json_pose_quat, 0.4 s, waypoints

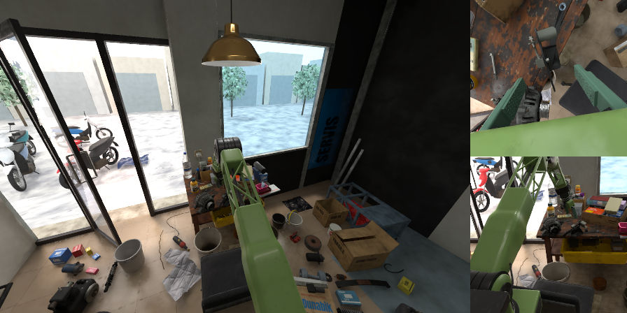R 1088 -159 186, 19 -22 -96, -76 -65 0, 92. Base. Camera 25 161 1019, 84 -34 -43, -37 -93 0
{"arm": {"position": [1.088, -0.159, 0.186], "rotation": [0.062, 0.898, -0.413, 0.135], "gripper": 0.092}, "base": [0.000, 0.000, 0.000]}

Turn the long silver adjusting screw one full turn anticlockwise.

{"done": true}
